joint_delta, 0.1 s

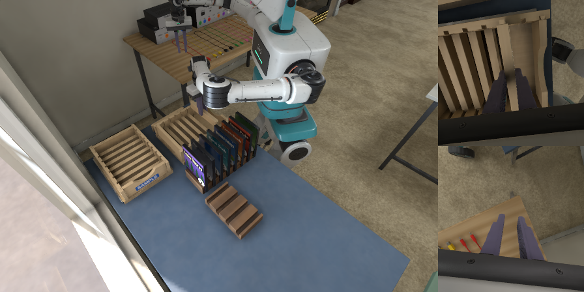R joints 90 74 -79 96 -88 101 -66, 435 -438 985, 0 0 -100, 100 -2 0, 25. L joints 95 4 -104 95 -85 76 31, 382 -44 873, 0 0 -100, -85 -52 0, 17. Torso joints 355. Base. Camera 460 866 1693, -11 -63 -77, -98 18 -1

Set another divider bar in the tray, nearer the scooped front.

R500499500498500500499500 L493499494497494494500483 B500500500
